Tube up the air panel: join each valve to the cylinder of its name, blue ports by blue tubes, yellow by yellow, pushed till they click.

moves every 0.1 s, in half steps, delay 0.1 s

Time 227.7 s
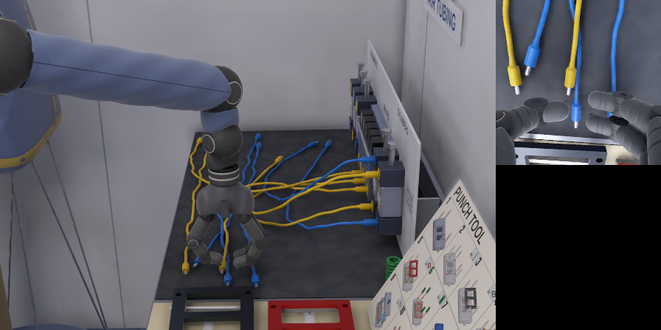C524 R484697583500600496600500502020t500478659i515520660m485521660e404570526

R496516500500494500500
R496522500500494500500
R496524502e503524497
R497524503e502534495
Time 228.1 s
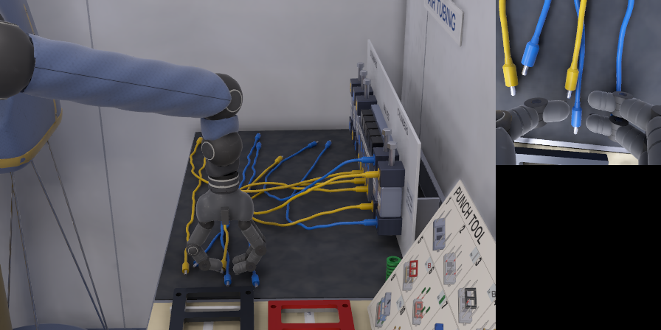C524 R484701582500600496600500505020t500478659i515520660m485521660e404572526

R499518503e499530494
R498508501
hold
Rm500501500
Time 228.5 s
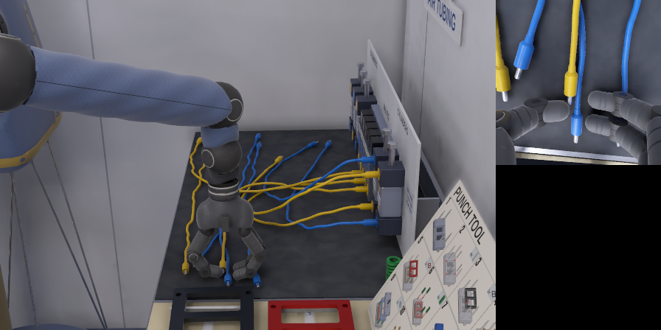C524 R484705582500600496600500505020t500478659i515520660m485520660e404576525

hold
R498500501500498500500t500504500i500496500m500496500
R496502502501498497500t500505500i500495500
R497502503502496495500t500505500i500495500m500496501
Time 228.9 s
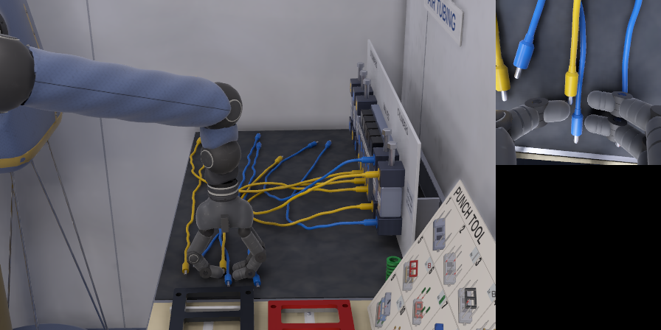C524 R484705582502600497600499506014t500481659i515518660m485517659e403577525

R497500503500496496500t500499500i500495500m500499501
R498502501i500495500m500501500
Ri500495500
R496498502i500495501
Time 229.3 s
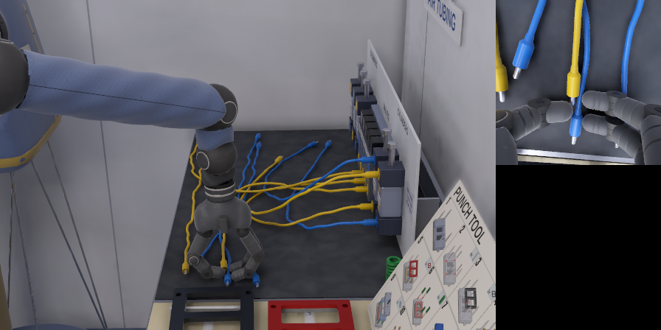C524 R484705583504600497600496508010t500482658i515513660m485516660e402577524

Rt500498501
R496496502i500495500
R496490502i500495500
R498484501i500494499
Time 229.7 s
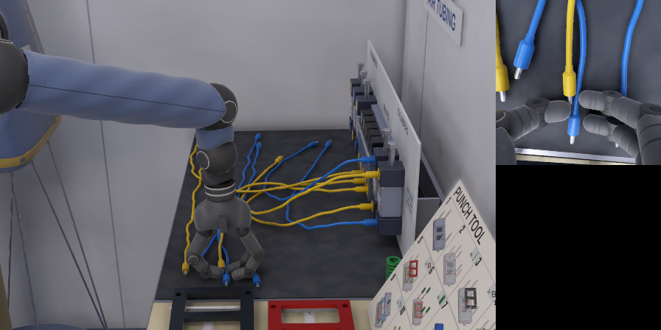C524 R484705583504600497600497508011t500479659i515509661m485517660e402577524

R499474503t500502500i500497499
R499464503t500504499i500499499m500498499
R499458503t500505498i500499498m500497499
R498458501m500497499
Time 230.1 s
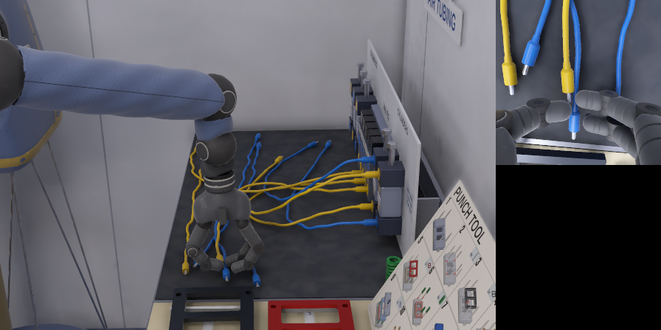C524 R484698582504600497600496508006t500482658i515505659m485516659e400576523

R497474503t500503499i500498499m500497499
Rt500502501i500498501m500498501
Rt500504502m500496501
Rt500504501i500503501
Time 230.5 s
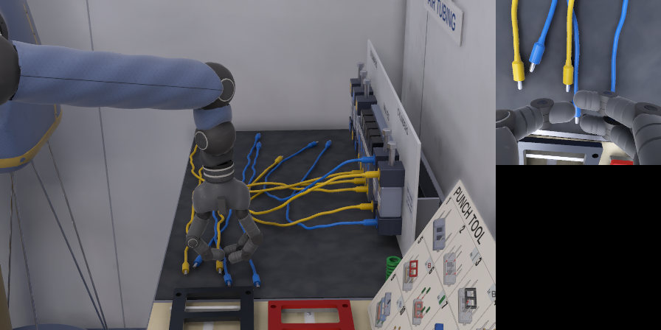C524 R484695583504600497600497508001t500485657i515504659m485513659e399575523

R498498501t500497501i500512501m500503501
R498504501t500491500i500517500m500509500
R498510501e503502501
Ri500508500
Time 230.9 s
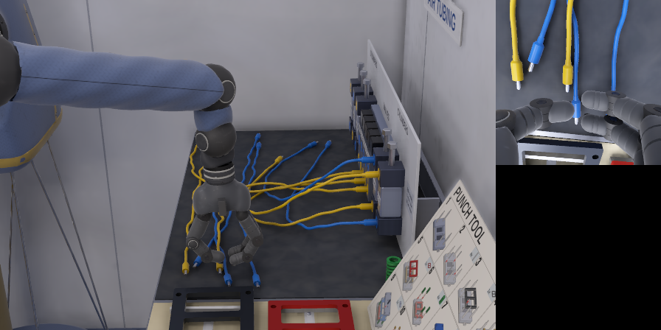C524 R484697582504600497600497508015t500480659i515518660m485518660e400575523

R497500503
Rt500499500
hold
R498498501
R498506501499494503500
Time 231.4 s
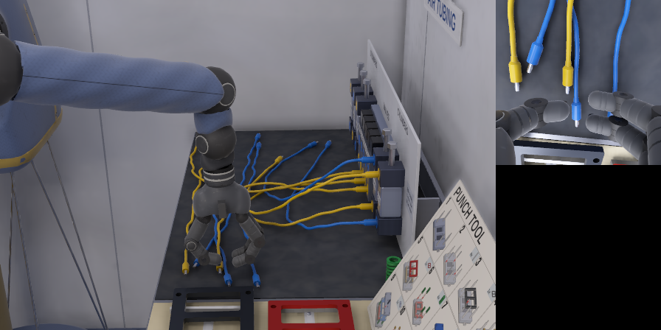C524 R484697583504600497600497508020t500478658i515521660m485520660e400575523

R497514499500488504500
R498522501500488504500
R498526501499492503500
R498524501
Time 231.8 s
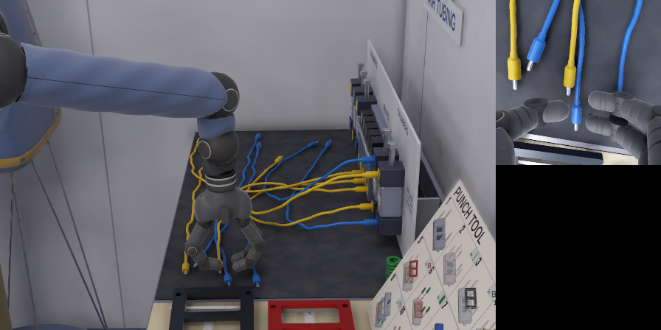C524 R484701582501600497599500515020t500478658i515521660m485520660e403576525

R498516501
R496508502
hold
hold
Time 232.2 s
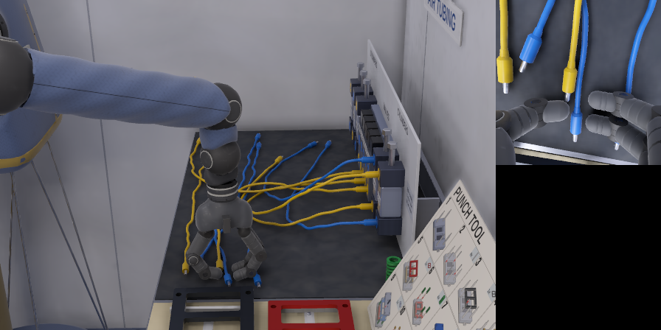C524 R484705582501600497599500516020t500478658i515521660m485520660e403577525

hold
hold
R498498501t500503500i500498500m500498500
R498500501t500505500i500496500m500495500
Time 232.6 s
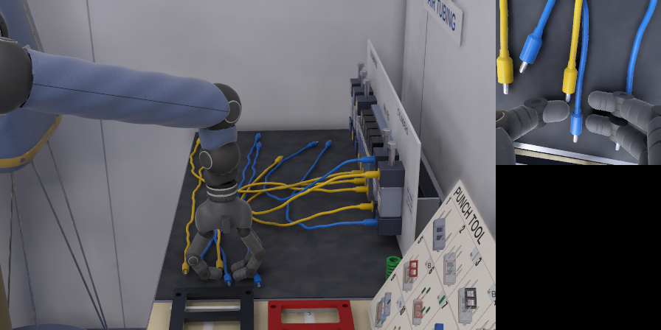C524 R484705582501600497599500516019t500479658i515520660m485520660e403577525

Rt500505500
R498500501t500504500i500496501m500495500
Rt500503500i500496501m500495500
Ri500496501m500495500
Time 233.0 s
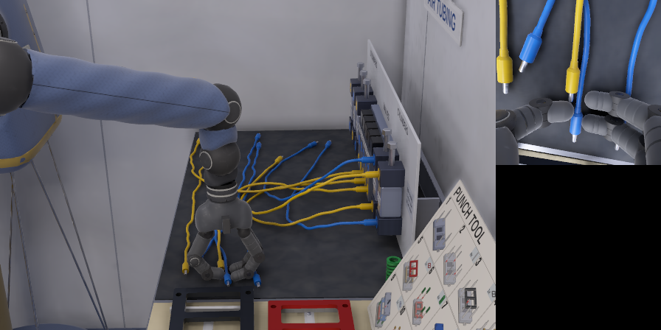C524 R484705582501600497599500516009t500484658i515515659m485514660e403577525

R498498501t500498500i500496501m500501500
R498496501i500496501
R498490501i500495500
R497482503i500495500
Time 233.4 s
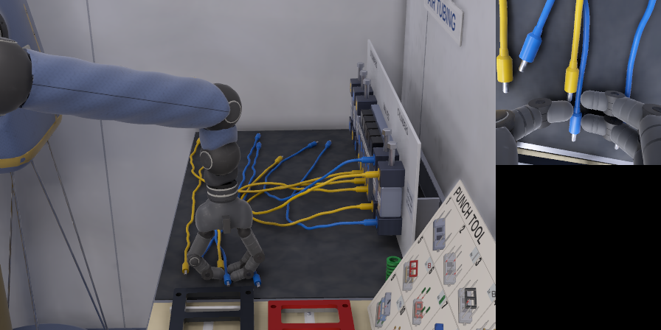C524 R484704582501600497599500516008t500482658i515510660m485515660e403577524

R497472503i500495500e499486503
R499466503i500495500
R499460503t500501500i500498500
R498460501t500503499i500500499m500498499
